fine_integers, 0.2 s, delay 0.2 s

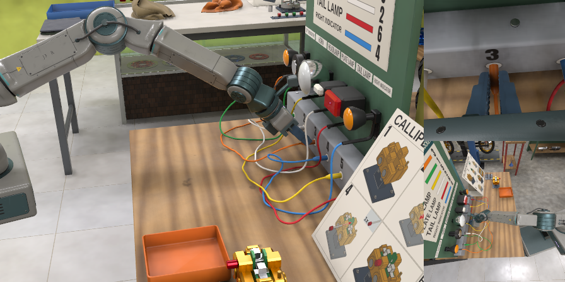R 836 -245 49, 67 -20 -71, -26 -96 2, 10. Camera 129 -1277 639, 36 83 -43, 91 -41 -3
83641,-24521,4872,27736,-3599,11324,1030

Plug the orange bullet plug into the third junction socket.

83920,-24527,4951,27680,-3497,11573,0
